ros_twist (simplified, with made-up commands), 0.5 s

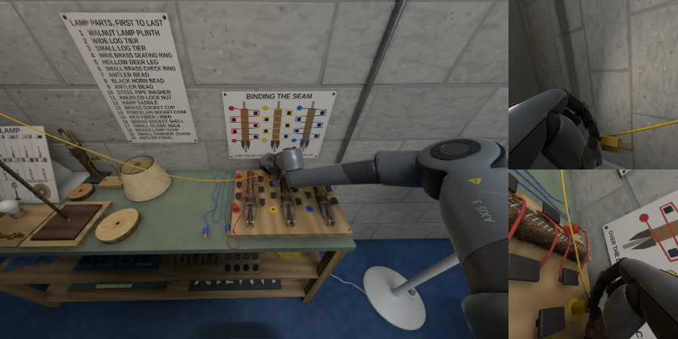R 714 -72 788, 38 -20 -90, 65 75 11, 0, tips 16 39 107, 24 49 106, 6 44 69, -13 41 61. L 373 690 1539, 56 80 -20, -66 30 -69, 0, tips 17 -39 108, 24 -50 109, 6 -44 69, -13 -41 61. Base. Head 0 40. Camera 133 1 1287, 77 0 -64, 0 -100 0

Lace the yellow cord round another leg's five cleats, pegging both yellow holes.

right_twist: {linear: {x: 0.001, y: 0.002, z: 0.000}, angular: {x: 0.00, y: 0.00, z: 0.00}}
right_gripper: {position: 0.000}
right_thumb: {thumb_x: 0.000, thumb_y: 0.000, thumb_z: 0.000}
right_index: {index_x: 0.000, index_y: 0.000, index_z: 0.000}
right_middle: {middle_x: 0.000, middle_y: 0.000, middle_z: 0.000}
right_ring: {ring_x: 0.000, ring_y: 0.000, ring_z: 0.000}
left_twist: {linear: {x: -0.003, y: 0.002, z: 0.000}, angular: {x: 0.00, y: 0.00, z: 0.00}}
left_gripper: {position: 0.000}
left_thumb: {thumb_x: 0.000, thumb_y: 0.000, thumb_z: 0.000}
left_index: {index_x: 0.000, index_y: 0.000, index_z: 0.000}
left_middle: {middle_x: 0.000, middle_y: 0.000, middle_z: 0.000}
left_ring: {ring_x: 0.000, ring_y: 0.000, ring_z: 0.000}
cmd_vel: {linear: {x: 0.000, y: 0.000}, angular: {z: 0.000}}
head: {pan: 0.00, tilt: 0.00}
